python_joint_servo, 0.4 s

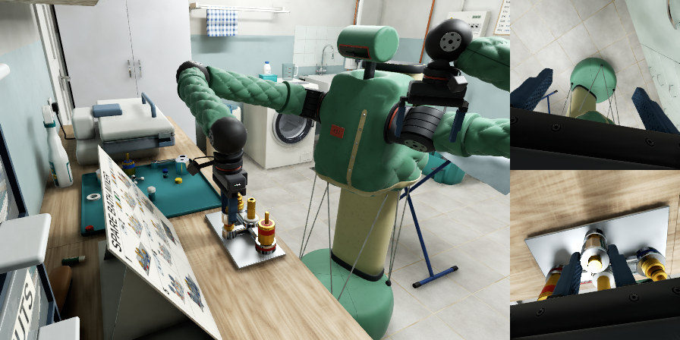R joints 106 20 -103 93 -75 82 -93, 783 60 943, 0 0 -100, -29 -96 0, 36. L joints 131 78 -90 136 -54 110 -85, 416 362 1157, -1 0 -100, 50 -86 0, 110. Torso joints 528. Base. Camera 1226 622 1384, -63 -66 -41, -73 68 2
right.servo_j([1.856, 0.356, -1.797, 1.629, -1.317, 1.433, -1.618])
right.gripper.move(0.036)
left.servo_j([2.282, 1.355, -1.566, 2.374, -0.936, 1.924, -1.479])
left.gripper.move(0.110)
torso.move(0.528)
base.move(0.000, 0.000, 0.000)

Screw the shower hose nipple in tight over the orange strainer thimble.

right.servo_j([1.843, 0.356, -1.802, 1.633, -1.330, 1.422, -1.614])
right.gripper.move(0.000)
